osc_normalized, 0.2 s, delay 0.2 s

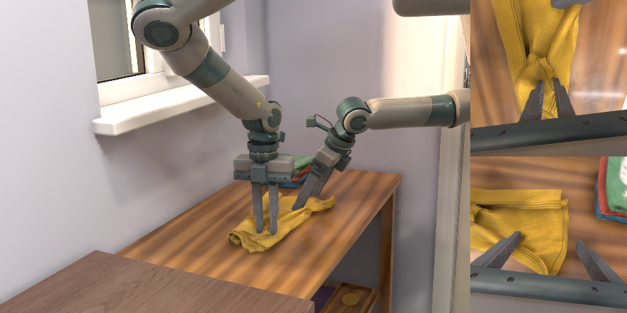R 394 -181 799, 47 -1 -88, 0 -100 2, 116. L 409 25 800, 0 0 -100, -99 -17 0, 21. Base. Camera -98 1024 1285, 48 -83 -27, -87 -49 -5

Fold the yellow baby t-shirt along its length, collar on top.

[0.000, 0.000, 0.000, 0.000, 0.000, 0.000, -0.82, 0.009, 0.001, 0.000, 0.000, 0.000, 0.000, 0.77, 0.000, 0.000, 0.000]
